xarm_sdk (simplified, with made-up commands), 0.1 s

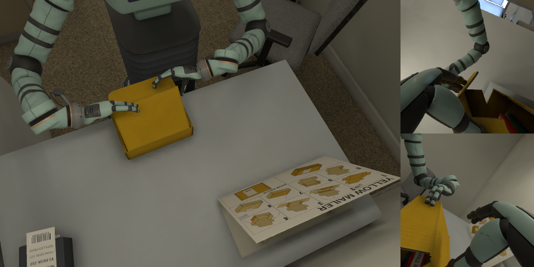R 437 -220 1006, -7 54 -84, 24 83 51, 81, tips 12 -11 103, 17 89 104, 4 90 106. L 378 -59 954, 15 -63 -76, 28 77 -57, 81, tips 12 11 103, 18 -90 104, 3 -90 105. Base. Camera 844 -183 1760, -33 19 -93, 36 93 6
right.set_servo_cartesian([437.4, -219.8, 1005.7, 148.9, -10.9, 170.5])
right.set_gripper_position(850)
right.move_thumb(12.3, -10.8, 102.9)
right.move_index(17.5, 88.8, 104.3)
right.move_middle(3.7, 89.9, 105.8)
left.set_servo_cartesian([378.2, -59.0, 954.3, -143.0, 17.0, 172.1])
left.set_gripper_position(850)
left.move_thumb(12.4, 10.8, 103.1)
left.move_index(17.7, -89.9, 103.7)
left.move_middle(3.4, -90.1, 105.3)
base.move(0.0, 0.0, 0.0)

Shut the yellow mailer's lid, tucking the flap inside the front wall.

right.set_servo_cartesian([443.8, -211.5, 1002.0, 152.5, -17.9, 165.6])
right.set_gripper_position(845)
right.move_thumb(13.2, -10.5, 102.7)
right.move_index(17.3, 87.8, 103.9)
right.move_middle(3.7, 90.1, 105.8)
left.set_servo_cartesian([378.0, -59.0, 954.0, -143.1, 17.1, 172.0])
left.move_thumb(12.5, 11.1, 103.4)
left.move_index(18.6, -87.7, 104.6)
left.move_middle(3.5, -89.1, 105.2)
base.move(0.0, 0.1, 0.0)
